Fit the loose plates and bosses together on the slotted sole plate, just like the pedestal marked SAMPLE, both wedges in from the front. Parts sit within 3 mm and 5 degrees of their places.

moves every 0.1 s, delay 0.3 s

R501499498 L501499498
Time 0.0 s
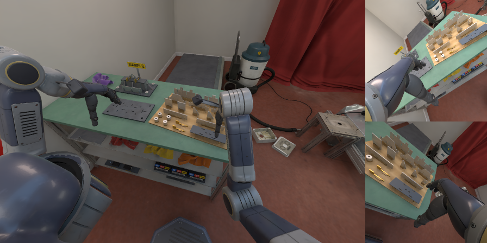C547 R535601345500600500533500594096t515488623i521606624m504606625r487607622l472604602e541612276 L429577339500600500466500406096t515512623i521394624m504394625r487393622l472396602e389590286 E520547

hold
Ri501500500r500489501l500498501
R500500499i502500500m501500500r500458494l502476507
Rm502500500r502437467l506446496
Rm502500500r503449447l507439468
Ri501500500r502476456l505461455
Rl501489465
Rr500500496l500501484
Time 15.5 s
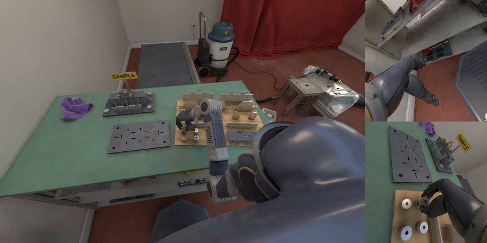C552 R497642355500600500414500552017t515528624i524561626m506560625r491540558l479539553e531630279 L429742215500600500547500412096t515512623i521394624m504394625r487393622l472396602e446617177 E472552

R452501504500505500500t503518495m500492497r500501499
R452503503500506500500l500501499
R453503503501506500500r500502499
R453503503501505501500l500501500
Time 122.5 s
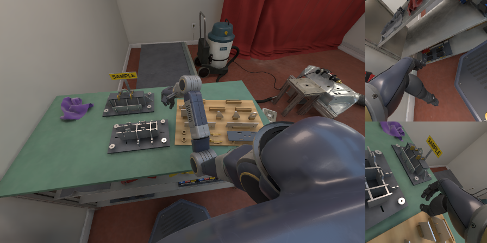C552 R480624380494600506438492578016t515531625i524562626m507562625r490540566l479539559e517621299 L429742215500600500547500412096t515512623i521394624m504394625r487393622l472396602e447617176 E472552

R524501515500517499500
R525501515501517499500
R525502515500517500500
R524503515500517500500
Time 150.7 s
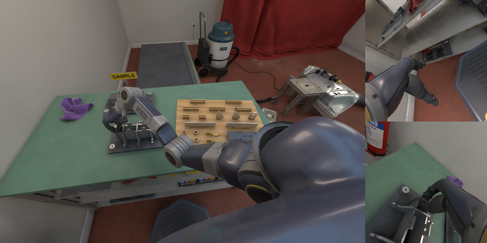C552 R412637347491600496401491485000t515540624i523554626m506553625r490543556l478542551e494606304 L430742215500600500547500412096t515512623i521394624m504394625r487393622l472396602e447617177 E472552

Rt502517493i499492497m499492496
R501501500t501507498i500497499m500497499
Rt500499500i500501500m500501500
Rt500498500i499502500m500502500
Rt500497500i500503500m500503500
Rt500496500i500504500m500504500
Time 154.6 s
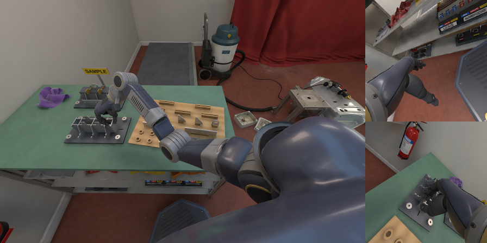C552 R411620347491600496402491485014t515532624i523562626m507561625r490540566l478539559e490601307 L429742215500600500547500412096t515512623i521394624m504394625r487393622l472396602e446617177 E472552

hold
hold
hold
hold
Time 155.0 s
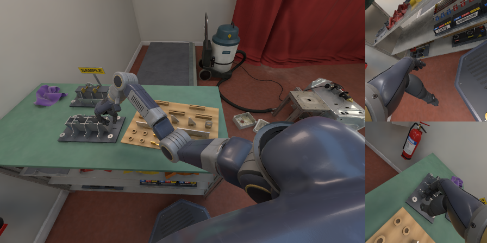C552 R411620347491600496402491485014t515532624i523562626m507561625r490540566l478539559e490601306 L429742215500600500547500412096t515512623i521394624m504394625r487393622l472396602e446617177 E472552

hold
hold
hold
hold
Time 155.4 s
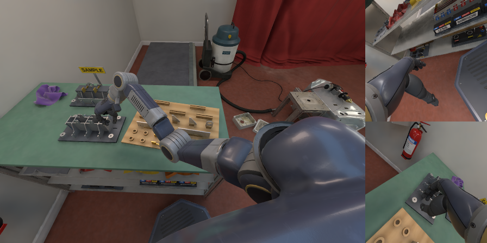C552 R412621347492600496401491485014t515532624i523562626m507561625r490540566l478539559e491602306 L430743215500600500547500412096t515512623i521394624m504394625r487393622l472396602e447617177 E472552

E501500
E517498
E544494
E572491
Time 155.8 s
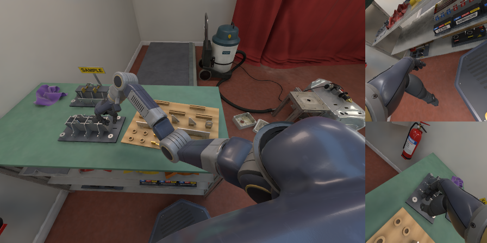C552 R411621347491600496401491485014t515532624i523562626m507561625r490540566l478539559e491602306 L430742215500600500547500412096t515512623i521394624m504394625r487393622l472396602e447617177 E472552

E585489
E576490
E549493
hold
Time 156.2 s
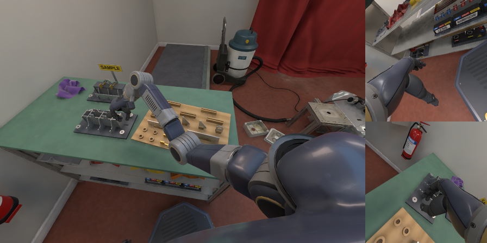C551 R430621358491600497400491501014t515532624i523562626m507561625r490540566l478539559e502602306 L428743225500600500533500406096t515512623i521394624m504394625r487393622l472396602e439617185 E481551

hold
hold
hold
hold
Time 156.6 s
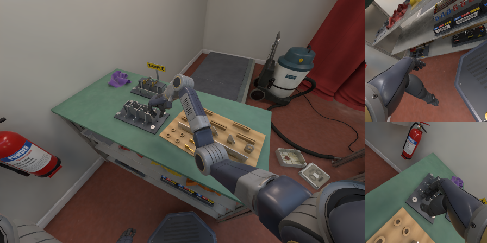C549 R464621371491600500404491527014t515532624i523562626m507561625r490540566l478539559e521602301 L428743243500600500507500400096t515512623i521394624m504394625r487393622l472396602e428618201 E496549

hold
R514501497498507501500m500501500
R527502494496515501500
R532503493496517502500i500500499
R532503493496516502500
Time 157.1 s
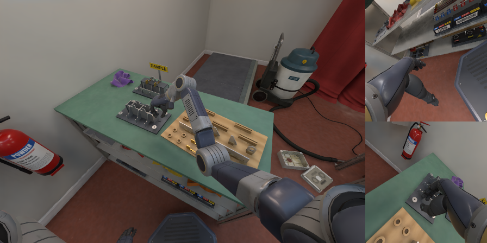C549 R466621371490600500405491529014t515532624i523562626m507561625r490540566l478539559e521602301 L428743243500600500507500400096t515512623i521394624m504394625r487393622l472396602e428618201 E496549

R531503493495516502500
R531503493496517502500
R531503493496517503500
R531503493496517503500
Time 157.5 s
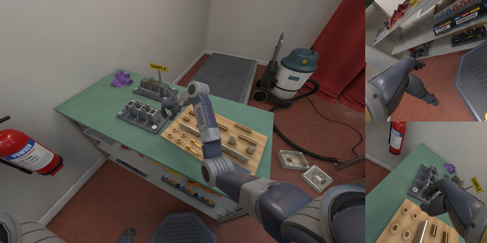C549 R481623368486599495417491556014t515532624i523562625m507562625r490540566l478539559e527613293 L428743243500600500507500400096t515512623i521394624m504394625r487393622l472396602e427618201 E496549

R531503493497516503500
R531503493497516503500
R531503493497517504500
R531504492497517504500
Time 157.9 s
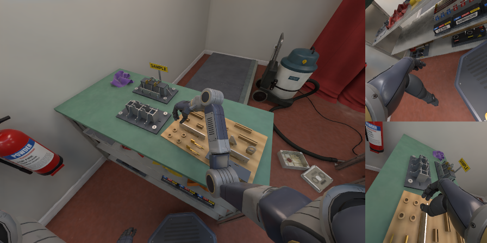C549 R495625365480598495435491576015t515532624i523562625m507562625r490540566l478539559e531619286 L428743243500600500507500400096t515512623i521394624m504394625r487393622l472396602e427618201 E496549

R531504492497516504500
R531503493498516504500
R531503493498517504500
R531503492498517504500
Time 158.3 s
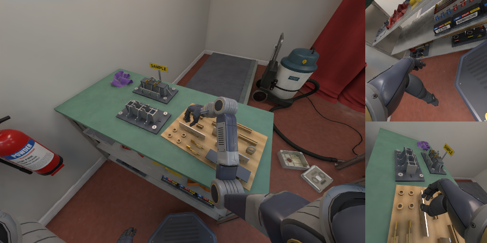C549 R507626362473596496455491589015t515532624i523562625m507562625r490540566l478539559e534623280 L428743243500600500507500400096t515512623i521394624m504394625r487393622l472396602e427618201 E496549

R531503492499516504500
R531503492499516504500
R530503492499517504500
R530504492500517505500
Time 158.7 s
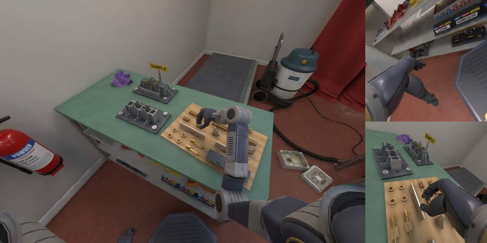C549 R522628359466594503483491598015t515532624i523562625m507562625r490540566l478539559e538627271 L428743243500600500507500400096t515512623i521394624m504394625r487393622l472396602e427618201 E496549

R531504492500516505500
R530503491500516504500
R530503491501517504500
R530504492501517505500
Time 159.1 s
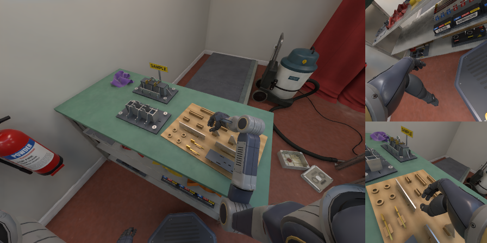C549 R536629357461591511510492599015t515532624i523562625m507562625r490540566l478539559e541630263 L428743243500600500507500400096t515512623i521394624m504394625r487393622l472396602e427618201 E496549

R530504492501517505500
R530504491501517504500
R530504491502516504500
R528506492502516504500
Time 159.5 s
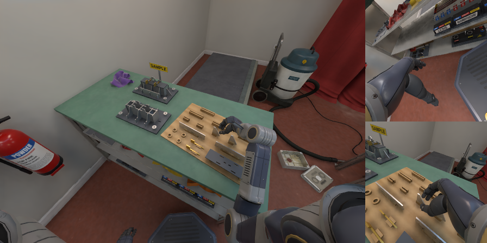C549 R547631354459588522533492594015t515532624i523562625m507562625r490540566l478539559e543631257 L428743243500600500507500400096t515512623i521394624m504394625r487393622l472396602e427618201 E496549

R524510493502513503500
R519513495502509502500
R511510497501505501500
hold
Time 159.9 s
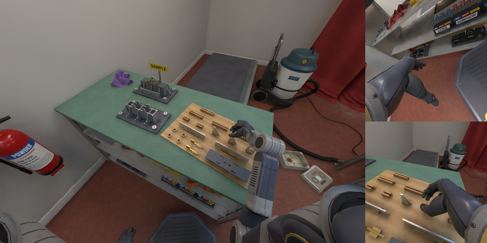C549 R561634351461585535557492582015t515532624i523562625m507562625r490540566l478539559e546631246 L428743243500600500507500400096t515512623i521394624m504394625r487393622l472396602e427618202 E496549

hold
hold
hold
hold
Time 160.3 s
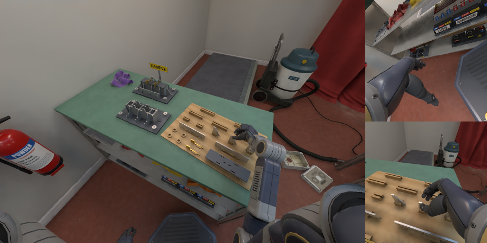C549 R564637350461584538561492579015t515532624i523562625m507562625r490540566l478539559e546631244 L428743243500600500507500400096t515512623i521394624m504394625r487393622l472396602e427618202 E496549

hold
R499500500
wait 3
R501505499
R501510499
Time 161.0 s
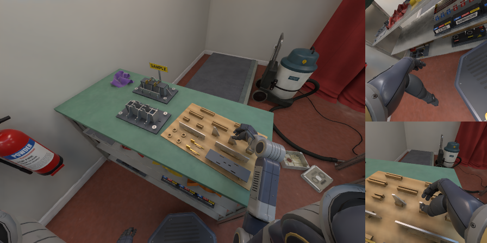C549 R564637351461584538561492579015t515532624i523562625m507562625r490540566l478539559e546631244 L428743243500600500507500400096t515512623i521394624m504394625r487393622l472396602e427618201 E496549

R500513500
R500514500
R500513499
R500510499
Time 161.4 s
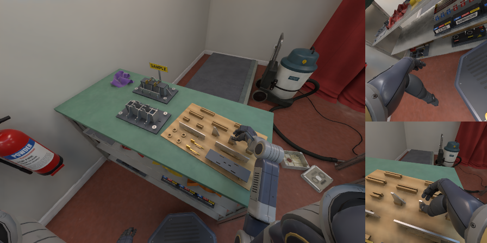C549 R564640351462584538561492579015t515532624i523562625m507562625r490540566l478539559e547631242 L428743243500600500507500400096t515512623i521394624m504394625r487393622l472396602e427618202 E496549

hold
R500501499
hold
hold
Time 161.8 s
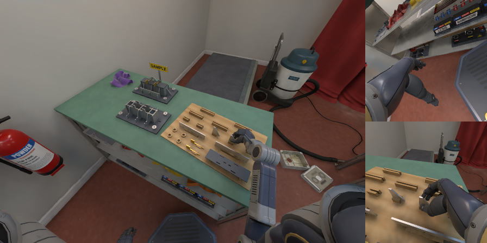C549 R564645351461584538560492579015t515532624i523562625m507562625r490540566l478539559e547631239 L428743243500600500507500400096t515512623i521394624m504394625r487393622l472396602e427618202 E496549

Rt500504500i500497500m500496500
Rt500505500i500496500m500495500
Rt500505500m500495500
R500500500t500505500i500496500m500495500
Rt500504500i500496500m500495500
Rt500505500i500496500m500495500
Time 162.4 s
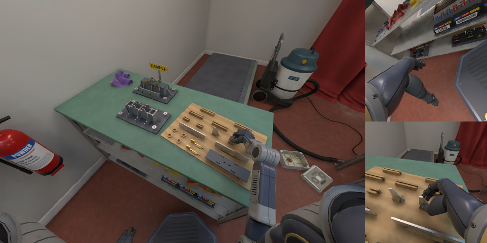C549 R564645351461584538561492579008t515536624i524559625m507558625r490540566l478539559e548631239 L428743243500600500507500400096t515512623i521394624m504394625r487393622l472396602e427618202 E496549

Rt500500499i500496500m500499499
Rt500505498i500499499m499497498
Rt501514495i499496498m499494497r500500498l501500499
Rt502522492i498493497m499490496r500500497l501500497
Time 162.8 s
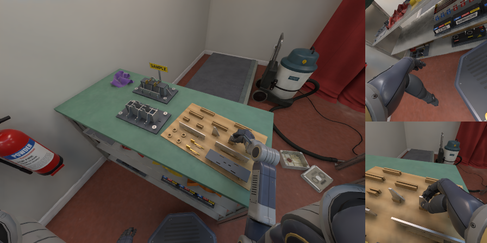C549 R564645351462584538561492579001t515539625i524555625m507554626r490540566l478539559e548631239 L428743243500600500507500400096t515512623i521394624m504394625r487393622l472396602e427618202 E496549

Rt503523491i498491497m499489495
Rt502521491i498490496r500500497l501500497
Rm499488494r500500497
Rl500501498
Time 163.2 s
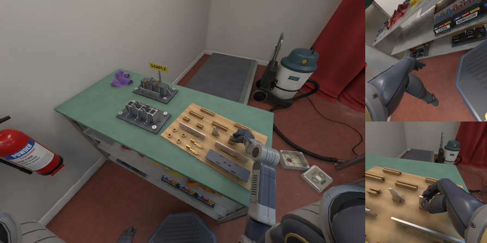C549 R564645351461584538560492579000t515541624i524555625m506554626r490540564l479539557e548631239 L428743243500600500507500400096t515512623i521394624m504394625r487393622l472396602e427618201 E496549

Rr500500497l500500498
hold
R500498499r500501497l500501498
R500487499
R497475500
R488467504r500501498l500501499
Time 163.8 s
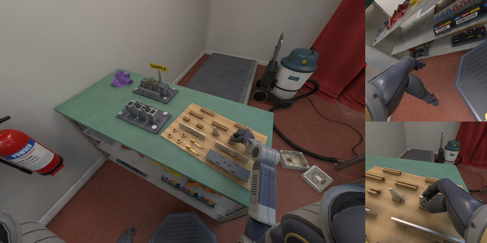C549 R564645351462584538560492579000t515541624i524554625m506554626r490540559l479539553e548631239 L428743243500600500507500400096t515512623i521394624m504394625r487393622l472396602e427618202 E496549

R478467508500499500500
R467477512500498500500
R458489515r499502499l500501499
R455496517500498500500
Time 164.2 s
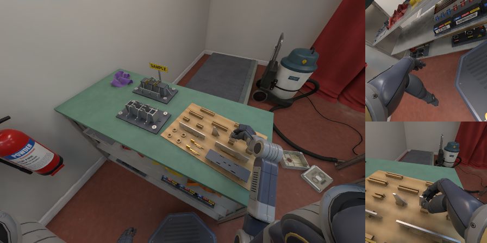C549 R560634352462584538560492579000t515541624i524554625m506554626r490541557l478541552e546631247 L427743243500600500507500400096t515512623i521394624m504394625r487393622l472396602e427618202 E496549

R455498517500498500500
R455498517500498500500e488498516
R454498517500498500500e485497517
R454498516500498501500
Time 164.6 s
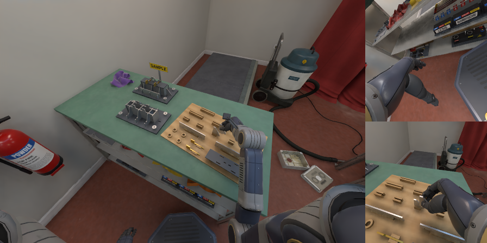C549 R542629359461584536558492581000t515541624i524554625m506554626r490543556l478542551e543631253 L428743243500600500507500400096t515512623i521394624m504394625r487393622l472396602e427618201 E496549

R455497516500498501500
R455497516500498500500
R455498516501498500500
R456498516501498500500
